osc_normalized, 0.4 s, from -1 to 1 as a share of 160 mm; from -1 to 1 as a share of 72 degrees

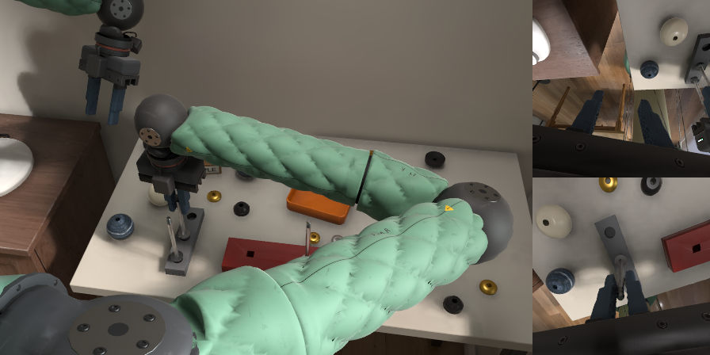R 553 -55 116, 0 0 -100, -2 -100 0, 14. L 655 134 220, -48 14 -87, -28 -96 0, 49. Base. Camera -78 -430 913, 67 21 -71, 28 -96 -2

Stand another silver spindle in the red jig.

[0.001, -0.001, 0.036, 0.000, 0.000, 0.000, 0.99, 0.000, 0.000, 0.000, 0.000, 0.000, 0.000, 0.12, 0.000, 0.000, 0.000]
